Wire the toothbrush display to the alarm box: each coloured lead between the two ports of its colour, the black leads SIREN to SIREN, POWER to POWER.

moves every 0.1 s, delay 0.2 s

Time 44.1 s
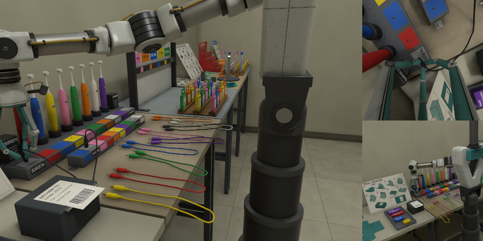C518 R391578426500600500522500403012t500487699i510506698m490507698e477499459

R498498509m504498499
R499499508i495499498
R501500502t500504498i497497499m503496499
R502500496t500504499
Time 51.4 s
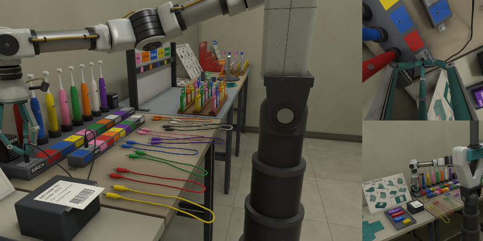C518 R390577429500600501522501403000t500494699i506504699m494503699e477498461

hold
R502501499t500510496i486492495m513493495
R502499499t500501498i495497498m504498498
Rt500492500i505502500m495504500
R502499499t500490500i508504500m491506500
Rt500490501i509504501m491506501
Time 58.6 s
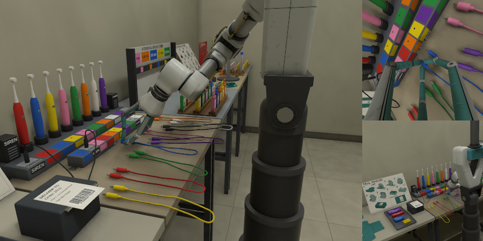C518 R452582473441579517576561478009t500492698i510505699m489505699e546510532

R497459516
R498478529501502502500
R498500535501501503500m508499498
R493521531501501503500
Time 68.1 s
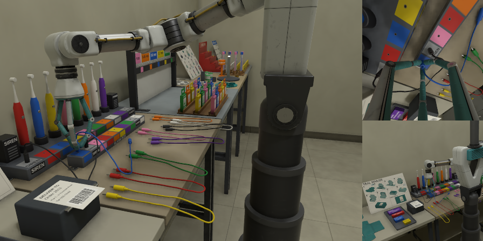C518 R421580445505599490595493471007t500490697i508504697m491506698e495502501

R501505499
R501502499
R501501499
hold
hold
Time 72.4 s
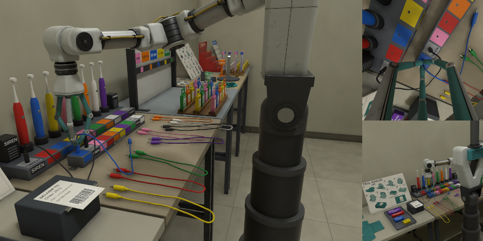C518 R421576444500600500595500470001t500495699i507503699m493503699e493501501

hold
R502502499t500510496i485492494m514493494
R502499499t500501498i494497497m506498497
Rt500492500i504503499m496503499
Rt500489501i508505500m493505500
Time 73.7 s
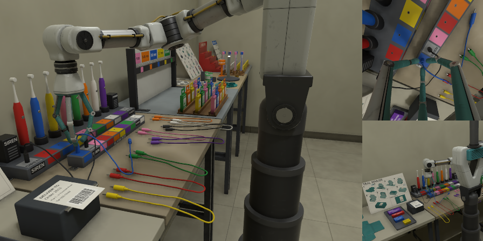C518 R421573444500600500595500469022t500483700i515509699m485509699e493499502

R504444500505507502500
R508441502506510502500
R515453507508514504500
R520470512509517505500e504480514
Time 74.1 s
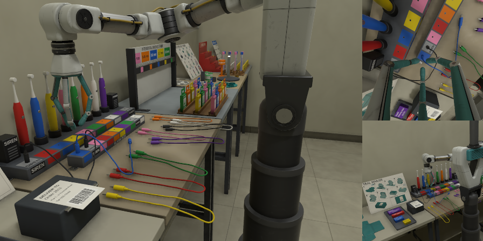C518 R422555445498600506592504461022t500483700i515509699m485509699e491492503

R525488515510519506500e508481518
R527497516510519507500e508478518
R528502516511519507500e507475517
R528503516511519507500e505473514
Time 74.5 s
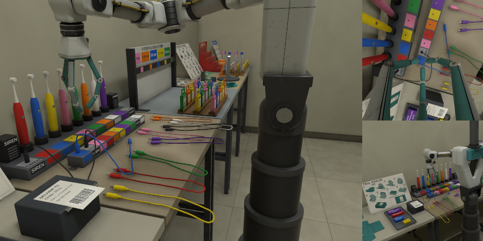C518 R430550452493598519580517443022t500483700i515509699m485509699e493485508

R527504516511520507500e504477511
R527504516510520507500e502477507
R527504516510520507500e500475504
R526505516510519507500e497470500
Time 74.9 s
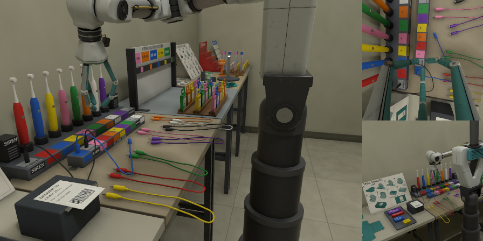C518 R440552459490594533563532429022t500483700i515509699m485509699e494477512

R525510515511519508500e496476498
R524518514511519509500e494485494
R522529512510519510500e491496489
R519537510510518510500e491511488
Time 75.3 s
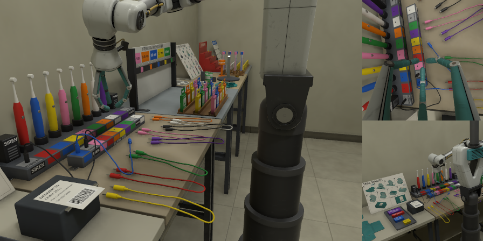C518 R448556465490588547542547422022t500483700i515509699m485509699e493468511

R515544508509516511500e492525487
R513544507509515510500e494534487
R510536504507511509500e495528488
R507525502505507506500
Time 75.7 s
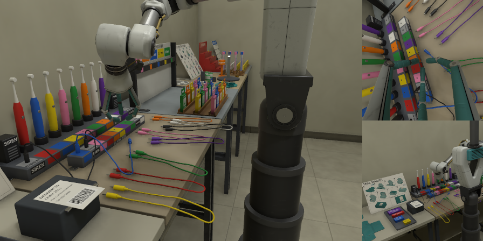C518 R453570469490581558520559422022t500483700i515509699m485509699e489474507

R504513500
R502505500500502501500
hold
hold
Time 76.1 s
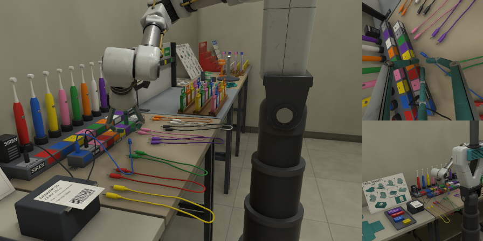C518 R454575470489579561514562423022t500483700i515509699m485509699e488480504

hold
R500502502500499500500
R500507506
R500516515501498500500
R500524521501497500500
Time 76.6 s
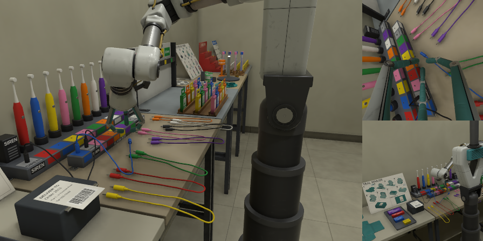C518 R454576470490579560514561422022t500483700i515509699m485509699e489480505

R500528524500496500500
R500527523500496500500
R500521518
R500516512500498501500
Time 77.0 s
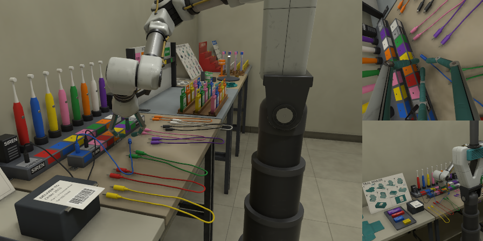C518 R454585479487579560517562423022t500483700i515509699m485509699e493483509

R500512508
R499509505
R500505502500500500500
R500502500
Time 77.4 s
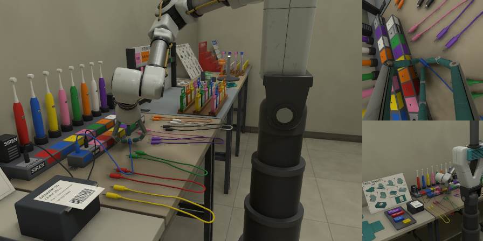C518 R453591483486579560518562423022t500483700i515509699m485509699e495486510

hold
Rt500506500i497499501m503499501
Rm503499501
Ri496499501m504499501
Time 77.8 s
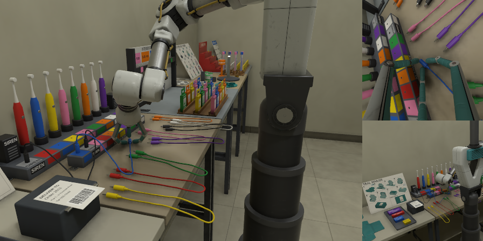C518 R453591483486579560518562423016t500486700i514507699m487507699e495486510

Rt500504499i495498499m505498499
Rt500500499i497500500m502500500
hold
Rt500499500m502500500
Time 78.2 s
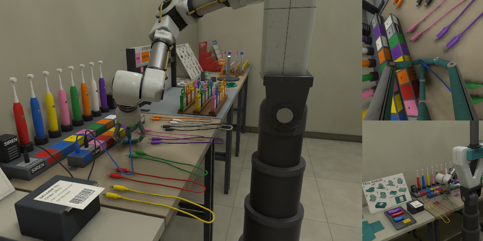C518 R453591483486579560518562423012t500488699i511506700m489506700e495486510

hold
Ri497500499m503500499
hold
R500497499
R501492499
R501483499i496500499
R501472499m504500499
R500468499500497500500e502479508
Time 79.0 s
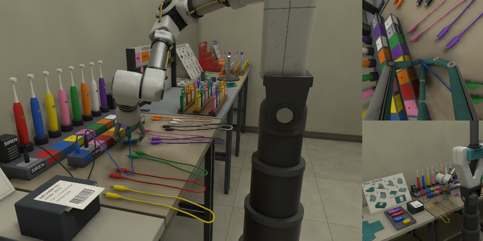C518 R453590483486579560518562423012t500488699i511506700m489506700e495485511

R499472500500491500500
R498481502501485500500i496500499
R499490503501481500500m505500499
R499496503501479500500i495499499e519499520
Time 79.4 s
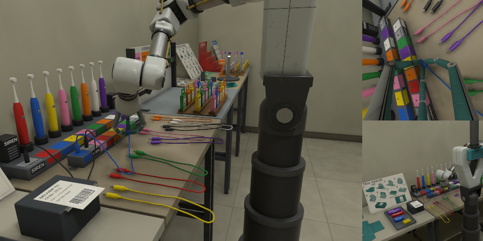C518 R453581483482579559522562425013t500488699i511506700m489506700e496478514

R498498504501478501500e525508523
R498500504501478501500m505499499e530514525
R498500504501478501500e532513525
R498500504500478501500m506499498e534509525
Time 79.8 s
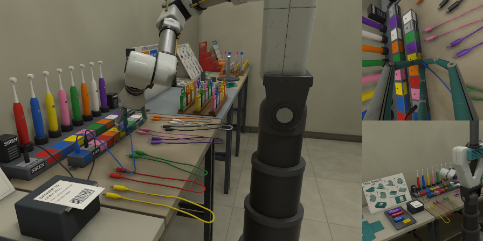C518 R451579484468578554540562433013t500488699i511506700m489507700e503479521

R498500504500478501500e536509524
R498500504501478501500i494499498e538508525
R497499504501478501500m506499498e540509523
R497499504501478501500e542507523
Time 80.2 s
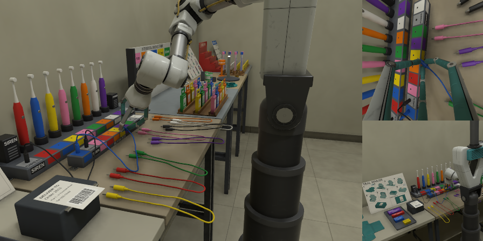C518 R449580486453578542557563448012t500488699i511506700m489506700e515482529

R497499505500478501500e544504522
R498500505500479501500e542503519
R497499505501480501500i493498498m506498498e540502517
R498499503501484500500e534504513
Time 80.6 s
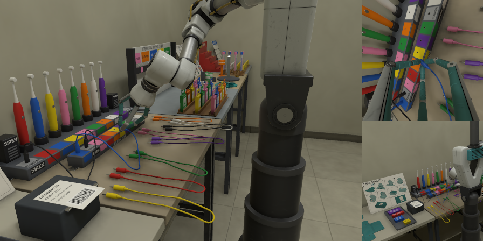C518 R447580487444577531567564463012t500488699i511506700m489506700e528484536

R498499502500488500500
R499499501500493500500
Ri493498497m507499498e511502503
R500499499
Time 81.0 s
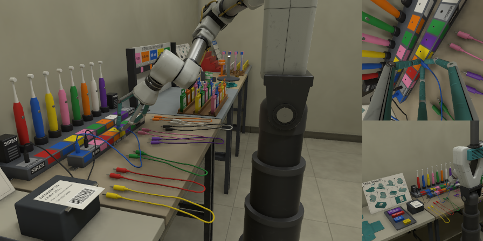C518 R446580487439577520573564476012t500488699i511506700m489505700e537485539

hold
Ri493499498
Rm508500498
R500501499
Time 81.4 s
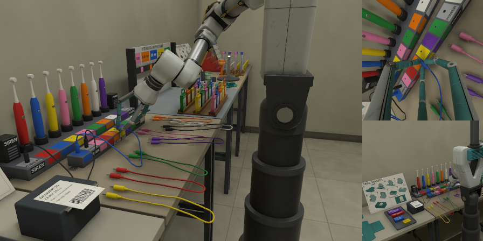C518 R446580487439577519573564477012t500488699i511506699m489505700e538486539

R499504499
R499507499
R499507499
R500505499t500496500i497501498m504502498
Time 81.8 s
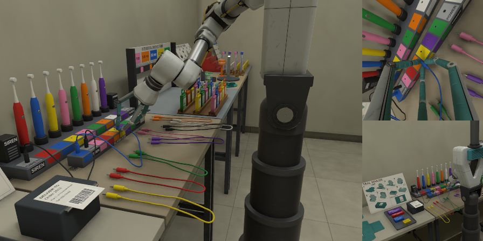C518 R445581488439577520573564477012t500488699i511506699m489506700e537487539

R501503499i497502498m503502498
Rt500496500i498502498m503503498
R502502499i498502499m502503499
R502503499501500503500
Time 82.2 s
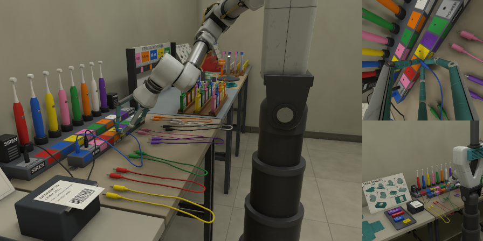C518 R445583487439577519573564477015t500485699i511506698m489506698e537488539

R503503499502500508500i499502500m501502500
R503504499504500512500t500503499i498499500m502497499
R503504499505500514500t500509497i494494498m506492497
R503503498504499513500i493494497m507493497
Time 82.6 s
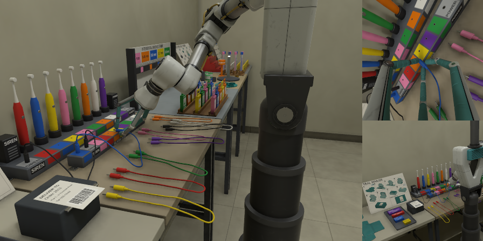C518 R445584488435573521570568478018t500482699i511508698m489509698e539491538

Rt500509498i493496498m508495498
Rt500510497i492496497m509495497
Rt500511497i490496497m510494497
Ri489495496m511494496
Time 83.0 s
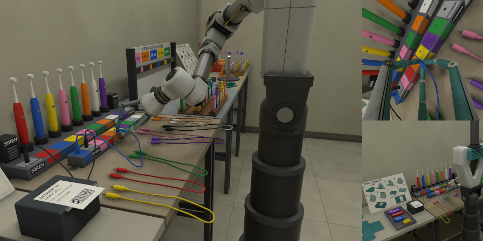C518 R445584488426563523560578482013t500485699i509506698m490506698e540495538

hold
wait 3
R500499499
R500497499
R501493498
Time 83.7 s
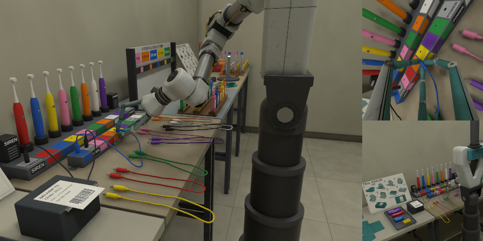C518 R445584488426563523560578482012t500485698i509506698m490506698e541495538

R502486498499502499500i489495496m512493495
R502478498496504497500
R501468498492507495500e505479508
R502459498488510492500e506472510
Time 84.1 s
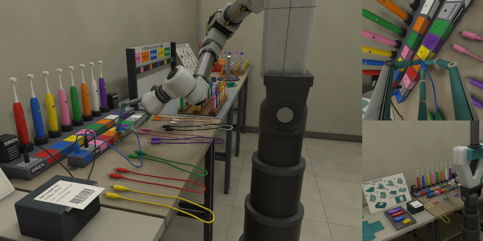C518 R446580488427564523561577479010t500488698i509506698m490506698e541493538

R502452498486512491500t500507498i488495496m513494495e506468510
R502449497485513489500
R497453494485513489500
R488462489486514489500
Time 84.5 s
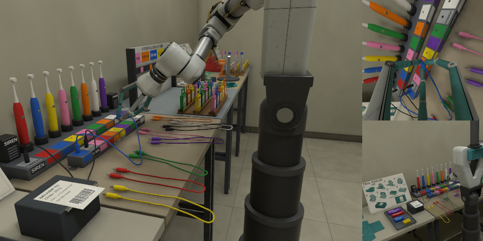C518 R447564487438576521564564457010t500488698i509506698m490506698e542484541

R477475483487515488500
R467487477489517487500
R460495474490518487500t500506498i487495495m514494495
R458499473490518487500
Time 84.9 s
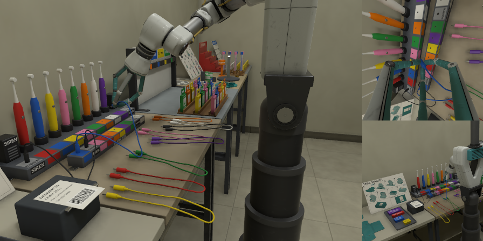C518 R441557483451585518563549439010t500488698i509506698m490506698e532476539

R457500473490518488500
R458500474491517488500
R457500473491517488500e451494464
R457500474491517488500
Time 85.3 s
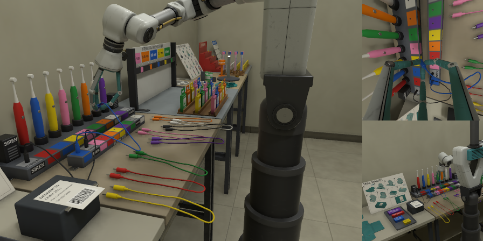C518 R427558474468594516554532422010t500488698i509507698m491506698e511475528

R457501474490518488500m514495494
R457501474490518488500
R458501475490517489500t500505498
R460501476491516490500i486496494
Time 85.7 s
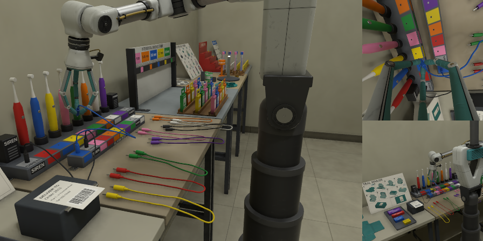C518 R413559465486599510539514409010t500488698i509507698m491507698e495474513

R467501480493513491500
R476500485495510494500
R486499491497506496500t500505499
hold
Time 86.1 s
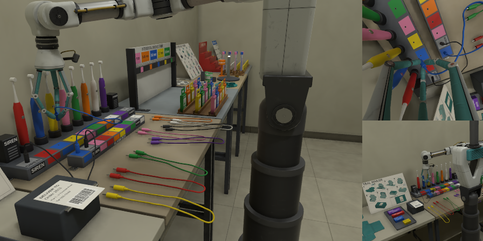C518 R400560457499600501523501403010t500488698i508507697m491507698e484476498

Rm514495495
hold
hold
hold
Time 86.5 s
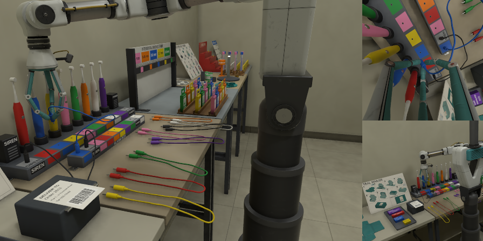C518 R400560456500600500522500402010t500488698i508507697m491507698e482476495

hold
hold
hold
hold
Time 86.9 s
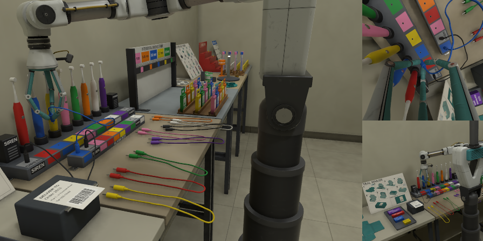C518 R400560456500600500522500402010t500488698i508507697m491507698e482476495

Ri486495495
R501499498
R501503498
R501509498i485496494
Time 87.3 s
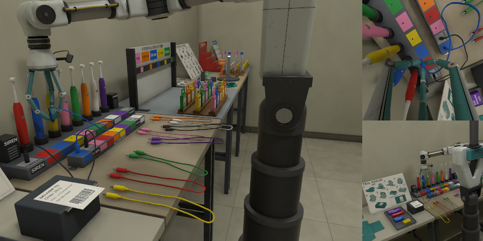C518 R400560456500600500522500402010t500488698i509507698m491507698e482476495

R502520499
R503529498500500501500m515495494
R504534498t500504499e501516497
R503533499
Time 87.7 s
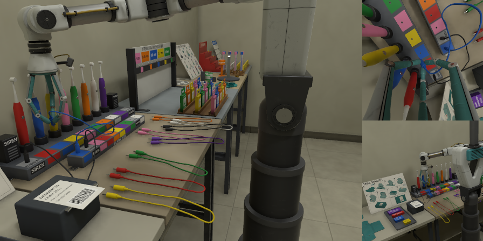C518 R400568456500600500522500402010t500488698i508507697m491507698e483479495

R502527499i485495494
R502521499
R501514499
R501509499
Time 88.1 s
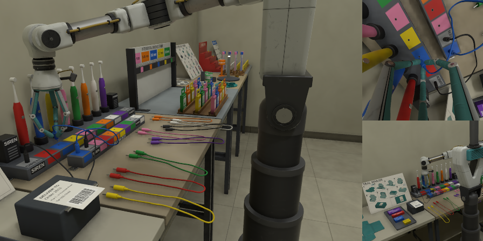C518 R400576456500600500522500402010t500487698i508507697m491506697e483484494

R500505501t500510497i489492496m512492496
R500501504
R499500506
R499500508
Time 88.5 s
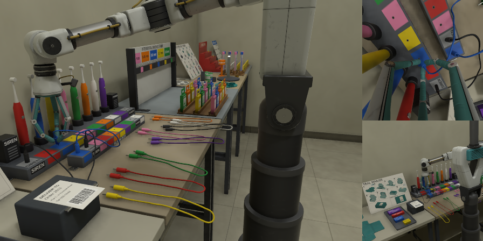C518 R400579457499600500522500402010t500488698i509506698m491506698e483485493

R499500509t500510497i488492495m513491495
R499501508
R500501505
R501502501
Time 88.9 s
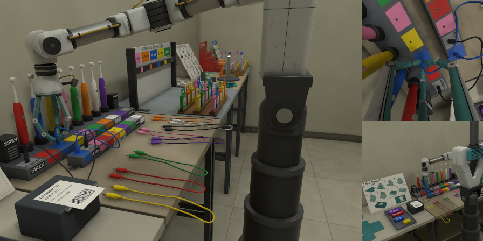C518 R400579459499600500522500402008t500489698i509506698m492506698e483486494

R501503499
R502504499
R502505500501500500500
R502506500
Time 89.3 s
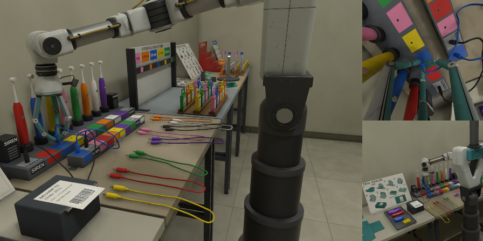C518 R400580459499600500522500402008t500489698i508506697m492506698e483486494

hold
hold
hold
hold
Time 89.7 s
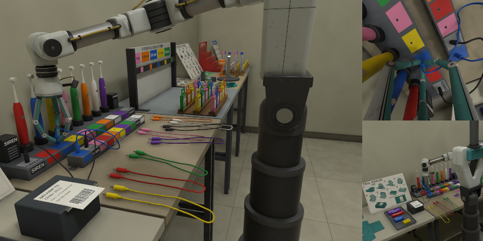C518 R400580459499600500522500403008t500489698i508506697m492506698e483486493

R502501500t500509497i489492496m511493496
R502499500t500504499i495496499m505496498
R501499500t500497501i503500502m497501501
Rt500495501i506502502m494503502
R501499500t500495501m493503502
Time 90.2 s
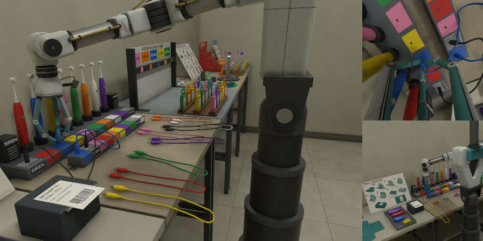C518 R400580459499600500522500403010t500488699i510506698m491506698e484486494

R501497499i504502501m496502501
R501491499t500499500i501501500m499500500
R501485499
R501483499
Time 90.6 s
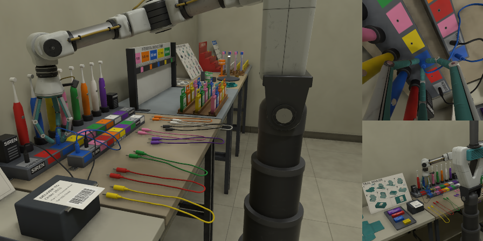C518 R400580460499600500522500402021t500483700i515508700m485509700e484486494

R501485498
R501490498
hold
hold
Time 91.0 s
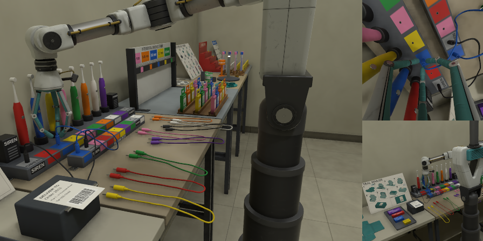C518 R400575460499600500522500402021t500483699i514508700m485508700e484484495

Rt500503500i497499500m503498500
Rt500505500i496498500m505497500
Rt500505500i496497500m505497500
Rt500505500i496497500m505497500
